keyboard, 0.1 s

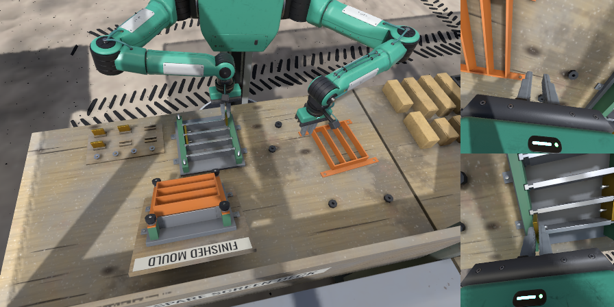R -5 850 724, 3 99 -17, -98 -1 -20, 7. L 296 838 635, 0 100 0, -95 0 -30, 19. Base. Camera 953, 1 84 54, 100 -1 0

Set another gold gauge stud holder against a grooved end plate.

R> a1 f2 x7
